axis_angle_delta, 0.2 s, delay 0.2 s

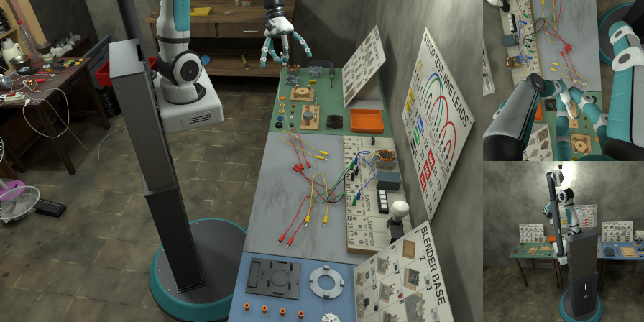R 445 63 421, 1 -45 -89, 2 89 -45, 8, tips 0 -9 143, 89 -29 145, 9 9 144, -9 10 144, -89 -29 145. Base. Camera -13 -1097 1017, 17 74 -66, 96 -28 -7

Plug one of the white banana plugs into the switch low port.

position: -0.5 -0.2 6.3; rotation: 0.49 0.45 -0.75 0.5; gripper: 0.0; thumb: 0.0 1.3 -0.8; index: 0.0 0.0 0.0; middle: -1.9 -1.2 -1.5; ring: 1.8 -1.1 -1.3; little: 0.0 0.0 0.0
base: 0.0 0.0 0.0
